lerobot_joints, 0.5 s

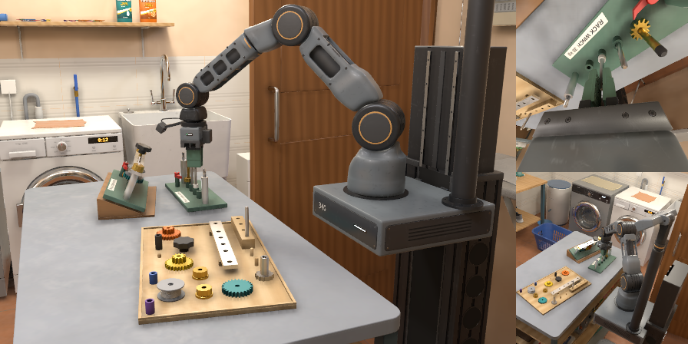R joints 44 36 91 0 53 -14, 424 -346 108, 0 1 -100, -50 -87 0, 7. Torso joints 537. Base. Camera 804 1060 439, -36 -90 -24, -93 38 0
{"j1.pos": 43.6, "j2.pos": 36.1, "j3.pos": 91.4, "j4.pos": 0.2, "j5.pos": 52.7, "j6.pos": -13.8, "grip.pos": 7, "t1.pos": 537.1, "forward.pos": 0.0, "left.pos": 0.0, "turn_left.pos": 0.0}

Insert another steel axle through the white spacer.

{"j1.pos": 43.6, "j2.pos": 37.7, "j3.pos": 91.7, "j4.pos": 0.2, "j5.pos": 50.8, "j6.pos": -13.8, "grip.pos": 0, "t1.pos": 537.1, "forward.pos": 0.0, "left.pos": 0.0, "turn_left.pos": 0.0}
